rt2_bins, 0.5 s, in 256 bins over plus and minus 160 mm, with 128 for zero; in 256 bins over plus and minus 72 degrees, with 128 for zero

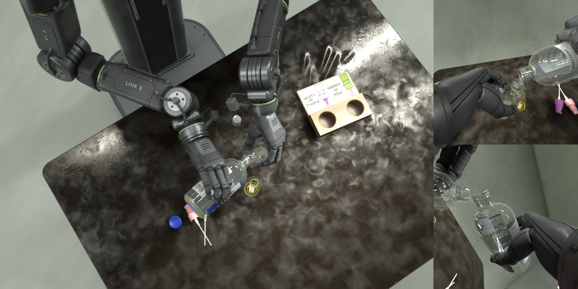R 515 -139 187, 72 -37 -59, 68 21 70, 55, tips 15 6 105, 17 72 105, 3 74 105, -11 74 102, -24 70 92. L 490 -14 135, 17 -51 -84, -97 -25 -4, 31, tips 13 -17 104, 20 -61 105, 5 -60 105, -8 -34 48, -18 -34 44. Base. Camera 662 -230 1287, -20 13 -97, 54 84 0

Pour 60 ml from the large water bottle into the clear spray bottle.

0 128 128 129 128 128 128 129 128 128 128 128 128 128 128 128 128 128 128 128 128 128 128 128 128 128 128 128 128 204 128 128 128 128 128 128 128 128 128 128 128 128 128 128 128 128 128 128
